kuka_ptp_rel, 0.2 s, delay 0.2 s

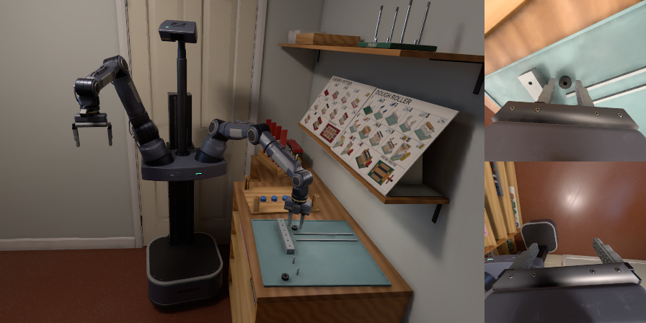R joints -11 1 -29 93 -19 81 -16, 363 -399 349, 0 0 -100, 0 -100 0, 110. L joints 14 72 -23 34 3 68 118, 643 418 34, 0 0 -100, 65 76 0, 40. Torso joints 575. Base. Camera 1650 -185 772, -88 29 -37, 29 95 7

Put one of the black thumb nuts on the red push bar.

L: PTP_REL {A1 0.16, A2 0.11, A3 0.02, A4 -0.19, A5 0.01, A6 0.04, A7 -0.11}
L: GRIP(19.5)
